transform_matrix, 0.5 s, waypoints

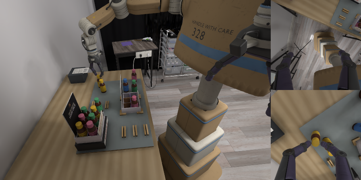R 443 -506 115, 0 0 -100, -52 85 0, 26, tips 0 -22 146, 0 21 147. L 242 191 376, 0 0 -100, 0 -100 0, 126, tips 0 75 146, 0 -74 147. Base. Camera 564 300 591, -34 -70 -63, -88 47 -4
right matrix: -0.853 -0.523 0.000 0.443 -0.523 0.853 0.000 -0.506 0.000 0.000 -1.000 0.115; gripper: 0.026; thumb: 0.000 -0.022 0.146; index: 0.000 0.021 0.147
left matrix: 1.000 0.001 -0.003 0.242 0.001 -1.000 0.001 0.191 -0.003 -0.001 -1.000 0.376; gripper: 0.126; thumb: 0.000 0.075 0.146; index: 0.000 -0.074 0.147
base: 0.000 0.000 0.000

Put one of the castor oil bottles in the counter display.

right matrix: -0.852 -0.523 0.001 0.443 -0.523 0.852 0.000 -0.505 0.000 -0.001 -1.000 0.107; gripper: 0.004; thumb: 0.000 -0.009 0.142; index: 0.000 0.004 0.141
left matrix: 1.000 0.001 -0.002 0.242 0.001 -1.000 0.000 0.191 -0.002 0.000 -1.000 0.376
base: 0.000 0.001 0.000
